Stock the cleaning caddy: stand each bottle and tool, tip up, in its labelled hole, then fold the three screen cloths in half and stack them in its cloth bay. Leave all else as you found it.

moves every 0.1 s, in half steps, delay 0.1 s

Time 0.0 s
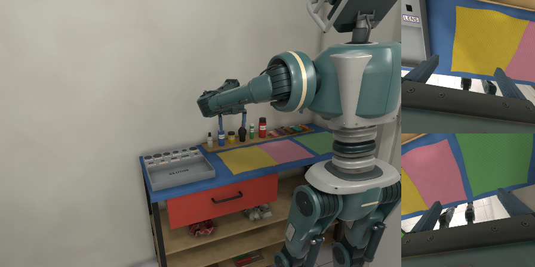C522 R640619602500600500597500524110e684592547 L532627576500600500597500525110e505574506

hold
B502502500
B505507500
B511514500
B516521500
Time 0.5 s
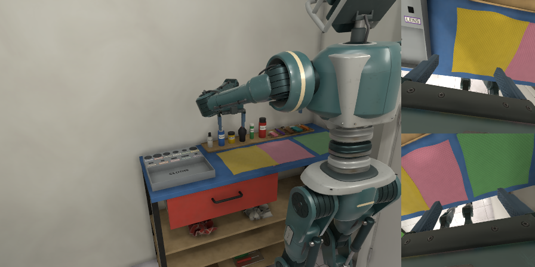C522 R638619603499600500597500524110e683592548 L530627577500600500597500525110e504574507

B521527500
B524531500
B526533500
B526534500
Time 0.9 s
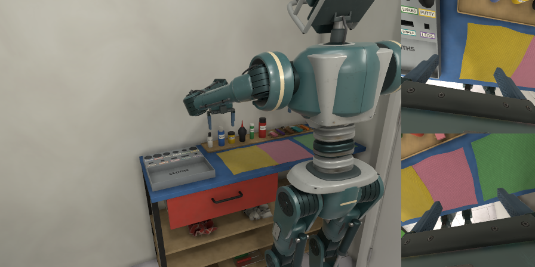C522 R624619609500600500597500524110e670592553 L517627583500600500597500525110e491574512

B526534500
B524531501
B521527501
B517522500
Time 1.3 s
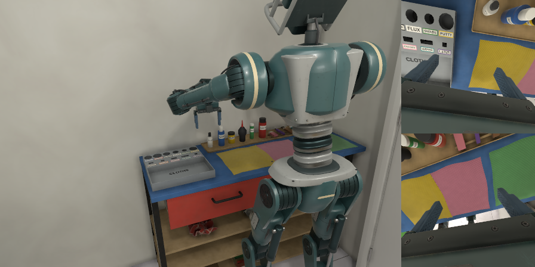C522 R607619616500600500597500525110e654592561 L500627590500600500597500525110e475574520

B512516500
B507509500
B502503497
B499500487
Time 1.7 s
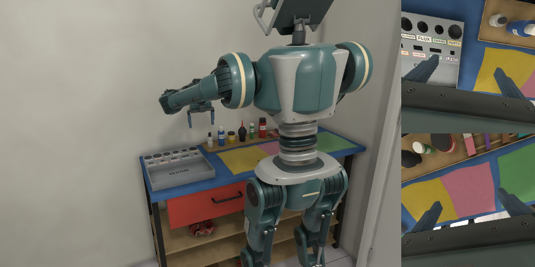C522 R600619619500600500597500524110e645592565 L493627593500600500597500525110e466574523

B499499473
B500500458
B501500446
B500500436
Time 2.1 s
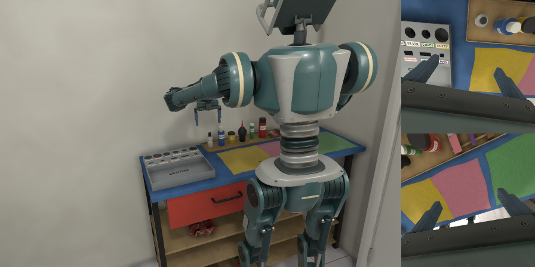C522 R614619616500600500599500515110e652592559 L505627600500600500599500516110e470574531

B500500429
B500500426
B500500427
B500500430
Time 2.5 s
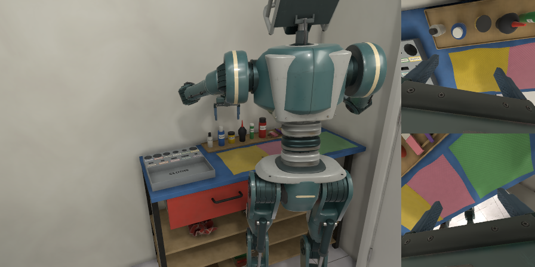C522 R643619606500600501600500494110e667592543 L532627614500600500600500495110e483574552

B500500437
B500500447
B500500460
B500500475
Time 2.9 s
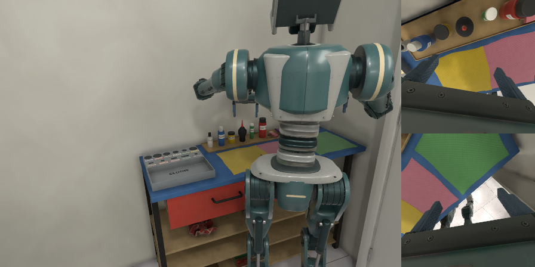C522 R664619593500600501597500477110e678592526 L557627620500600500597500477110e499574569

B500500490
hold
hold
L496500502500504500500 B500500499
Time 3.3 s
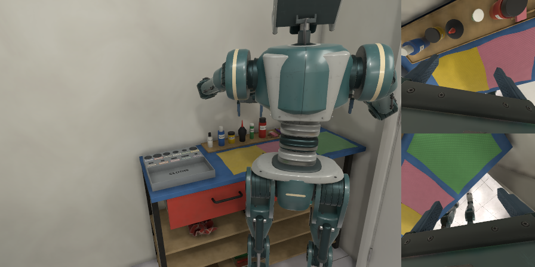C522 R668619591500600501597500474110e680592521 L561627620500600500597500475110e504574573

L492498504500510500494
L485496506500518500500
L478496508500524500494
L471496510500528500500
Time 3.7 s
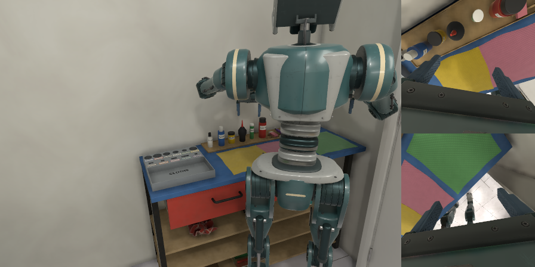C522 R668619590500600500597500474110e680592521 L559627621500600500594500465100e503573573

L470494512500530500494
L470494512500532500500
L468494510500534500495
L468496510500534500500
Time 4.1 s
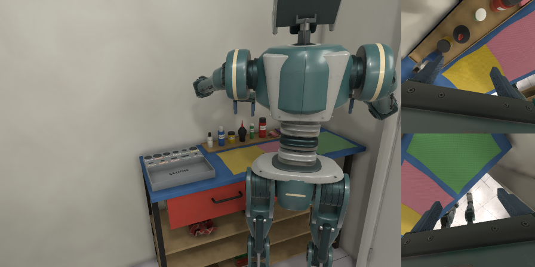C522 R668619590500600500597500474110e680592521 L553625624500600500583500445089e499572572

L470494512500532500494
L469494513500532500500
L469494513500532500495
L468496510500532500500
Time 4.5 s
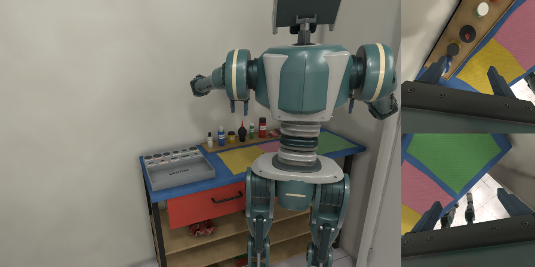C522 R668619590500600500597500474110e680592521 L545624626500600500565500424077e495570571

L468494510500534500495
L470494512500534500500
L470494512500532500496
L474496510500528500500
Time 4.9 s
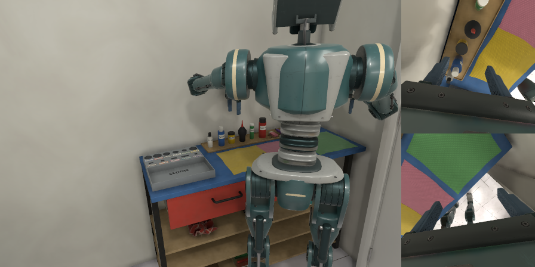C522 R668619590500600500597500474110e680592521 L540623628500600500547500412068e493568570

L478496508500524500500
L483496505500516500500
L489498504500510500500
L496500502500506500500
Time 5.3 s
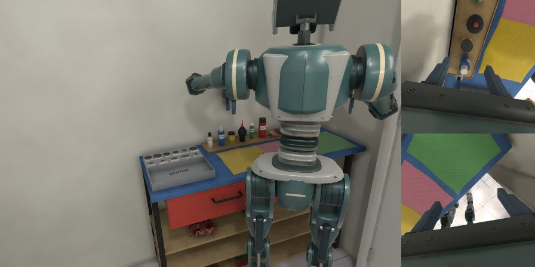C522 R668619590500600500597500474110e680592521 L535622630500600500533500406068e491567569

L499500502
L500500500
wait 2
R500508500e500508500 L500508500e497502500
R500522500e500522500 L500522500e497516500
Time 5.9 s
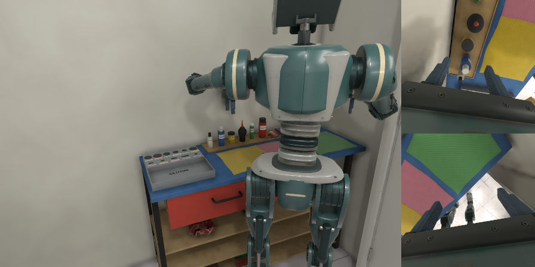C522 R668619590500600500597500474110e680592521 L535622630500600500532500405068e491567569

R500536500e500536500 L500536500e500534500
R500548500e500544497 L500546500e500544500
R500554500e500546497 L500554500e501546498
R500548500e500544497 L500548500e500544500
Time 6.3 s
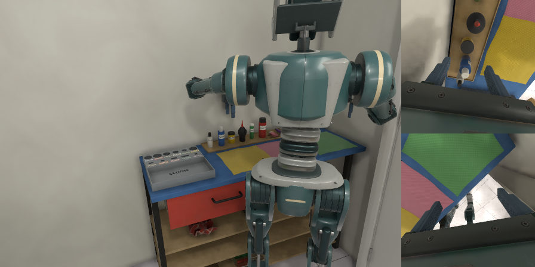C522 R668626590500600500597500474110e680599521 L535629630500600500532500405068e491573569

R500544500e500544500 L500544500e500544500
R500544500e500544500 L500544500e500544500
R500542500e500544500 L500544500e500542500
R500542500e500542500 L500542500e500542500
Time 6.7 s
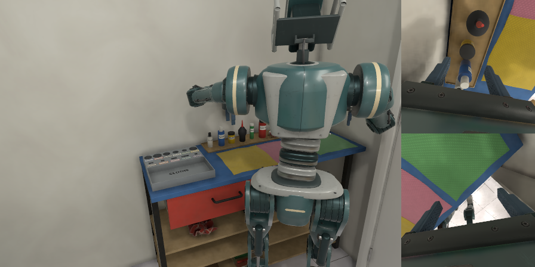C522 R668637590500600500597500474110e680609521 L535640630500600500532500405068e491583569

R500540500e500542500 L500538500e500542500
R500542500e500542500 L500540500e500542500
R500538500e500540500 L500538500e500540500
R500528500e500536503 L500528500e499536502
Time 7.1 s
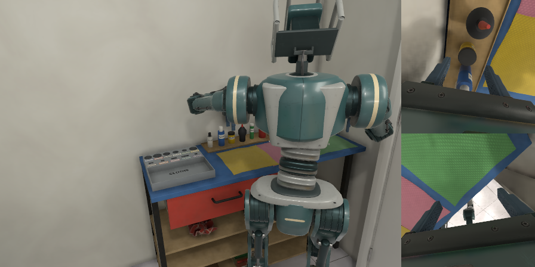C522 R668645590500600500597500474110e680618521 L535649630500600500532500405068e491592569

Re502520504 L500514500
hold
L500498500
R500502500
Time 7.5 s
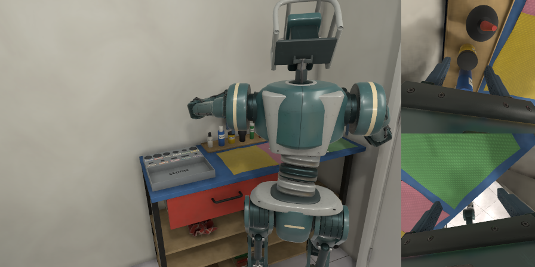C522 R668649590500600501597500474110e680622521 L535652630500600500532500405068e491597569

hold
hold
L502506501
L503512503500500500497
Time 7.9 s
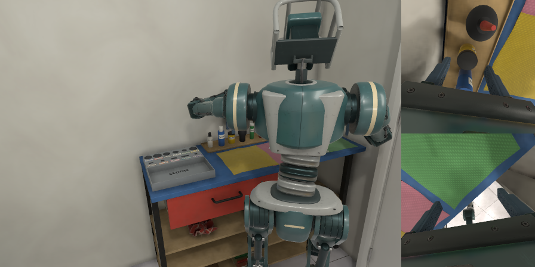C522 R668649590500600500597500474110e680622521 L535652630500600500532500405068e491596569

L505522504
L505528507500500500497
L502530504
L502528501
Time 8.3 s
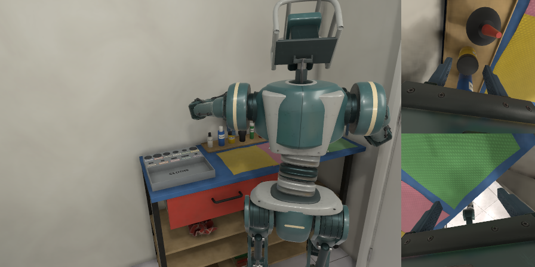C522 R668649590500600500597500474110e680622521 L536656631500600500532500405062e492598570

L500522500
L500516500
hold
hold
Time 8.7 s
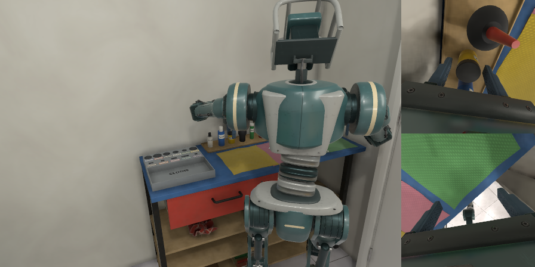C522 R668649590500600500597500474110e680622521 L536661631500600500532500405062e493600570

L500500500502500501497
hold
L500500500500500500497
L500500500500500500497
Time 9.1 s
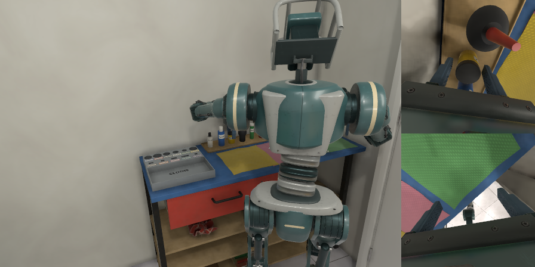C522 R668649590500600500597500474110e680622521 L536661631500600500532501405059e493600569

hold
L500500500500500500497
hold
L500500500500500500497
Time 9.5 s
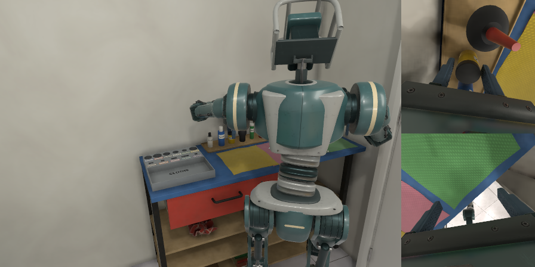C522 R668649590500600500597500474110e680622521 L536661631500600500532501405053e493600569

hold
L500500500500500500497
hold
L500500500500500500497
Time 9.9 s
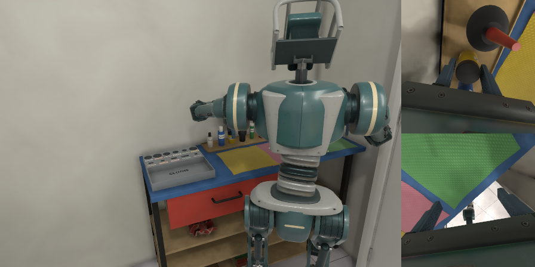C522 R668649590500600500597500474110e680622521 L536661631500600500532501405047e493600569

hold
L500500500500500500497
hold
L500500500500500500497
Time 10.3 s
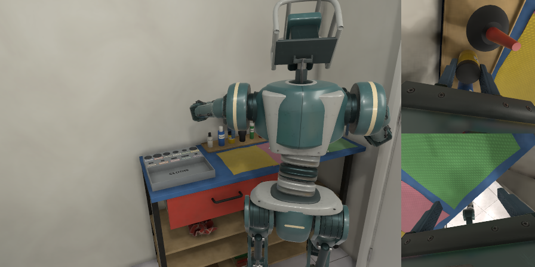C522 R668649590500600500597500474110e680622521 L536661631500600500532500405042e493600569

hold
L500500500500500500497
L500500500500500500497
L500500500500500500497
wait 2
L500486500498500499497
L501472498
L500452490
L501444477
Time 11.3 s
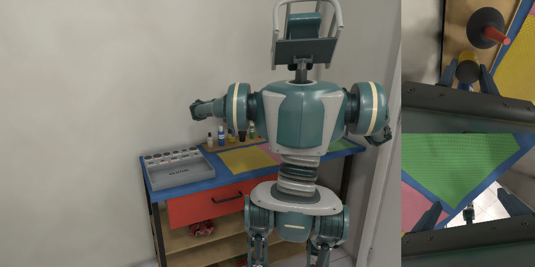C522 R668649590500600500597500474110e680622521 L536657631500600500532500405042e493599570

L504450451
L502466424
L486476416e438486459
L466480421e436480455
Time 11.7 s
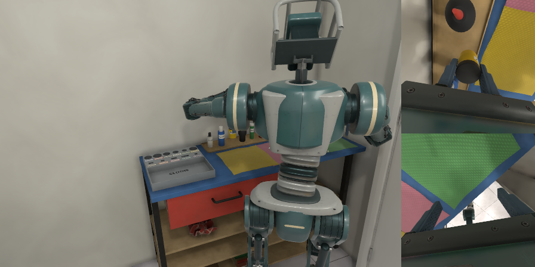C522 R668649590500600500597500474110e680622521 L536648619500600500531500405042e485596566

L444488436e434476448
L426494452
L414498463
L410498468
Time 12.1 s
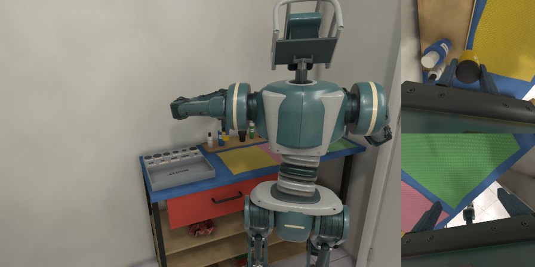C522 R668649590500600500597500474110e680622521 L523645606500600500532500405042e472591555

L412498469
L412496472
L411498476
L408498479
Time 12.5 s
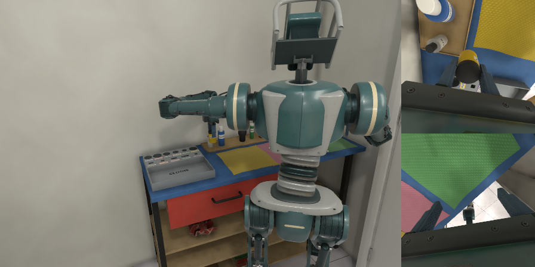C522 R668649590500600500597500474110e680622521 L504645600500600500532500405042e461585542

L408500487
L410502496
L423510502
L441516503
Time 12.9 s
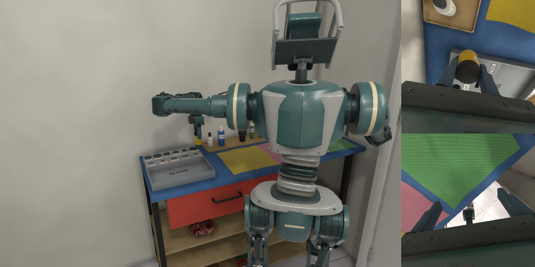C522 R668649590500600500597500474110e680622521 L485645598500600500532500405042e455579531

L467522502
L490522502
L500516500
hold
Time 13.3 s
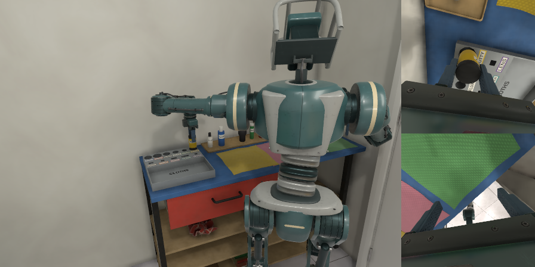C522 R668649590500600500597500474110e680622521 L479650598500600500531500405042e455578529

L501500498500498500500
hold
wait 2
L499502502
L497504503
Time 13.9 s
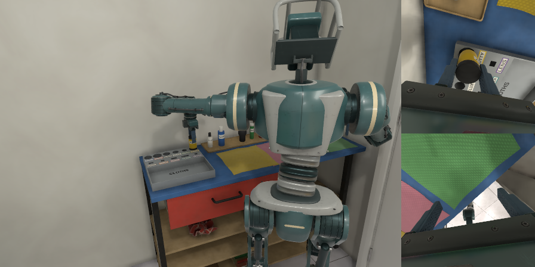C522 R668649590500600500597500474110e680622521 L480650598500600500532500405042e455578529

L497508503
L500510503
L499510502
L500510500
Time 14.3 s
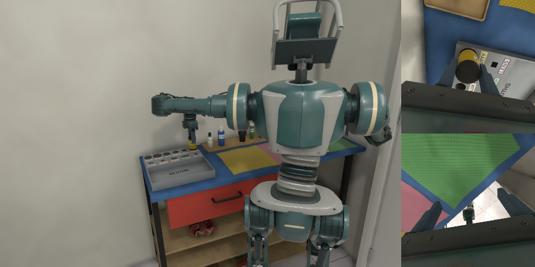C522 R668649590500600500597500474110e680622521 L479652599500600500532500405042e455579530

L500510500
L500512500
L500512500
L500512500
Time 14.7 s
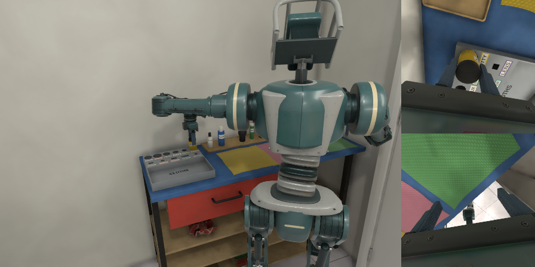C522 R668649590500600500597500474110e680622521 L479654599500600500532500405042e455579531

L500510500
L500510500
L500510500
L500512500
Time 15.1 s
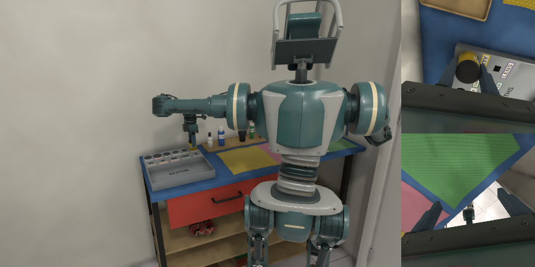C522 R668649590500600500597500474110e680622521 L479656599500600500532500405042e455580531

L500512500
L500510500
L500510500
L500508500
